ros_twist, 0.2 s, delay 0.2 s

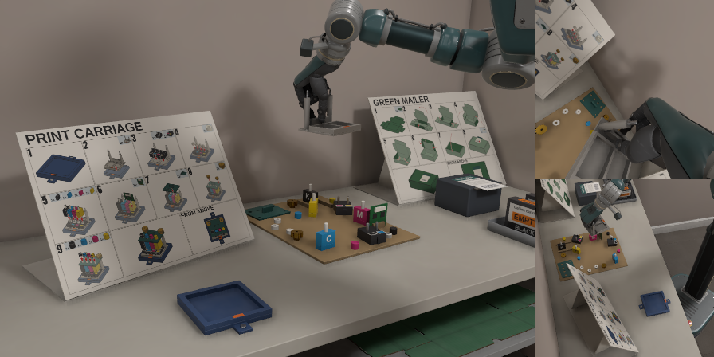R 482 -437 260, -16 -20 -97, 94 -33 -8, 0, tips 14 36 124, 16 56 125, 7 45 63, -10 43 56, -22 42 51. Base. Camera 53 692 445, 42 -87 -26, -90 -44 1

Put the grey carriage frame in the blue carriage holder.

twist: {linear: {x: 0.006, y: 0.146, z: -0.041}, angular: {x: 0.00, y: 0.00, z: -0.04}}
gripper: {position: 0.000}
thumb: {thumb_x: 0.000, thumb_y: 0.000, thumb_z: 0.000}
index: {index_x: 0.000, index_y: 0.000, index_z: 0.000}
middle: {middle_x: 0.000, middle_y: 0.000, middle_z: 0.000}
ring: {ring_x: 0.000, ring_y: 0.000, ring_z: 0.000}
little: {little_x: 0.000, little_y: 0.000, little_z: 0.000}
cmd_vel: {linear: {x: 0.000, y: 0.000}, angular: {z: 0.00}}
